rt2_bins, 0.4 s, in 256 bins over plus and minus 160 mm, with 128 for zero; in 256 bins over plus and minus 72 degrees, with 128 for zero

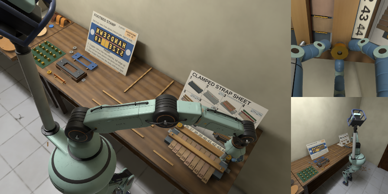R 370 -566 891, 0 -1 -100, 92 -39 1, 35, tips 0 -26 147, 22 13 146, -22 13 146. Base. Camera -241 -530 1954, 48 39 -79, 63 -77 0

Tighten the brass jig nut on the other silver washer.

0 128 128 128 128 129 218 192 128 128 128 128 128 128 128 128 128 128 128 128
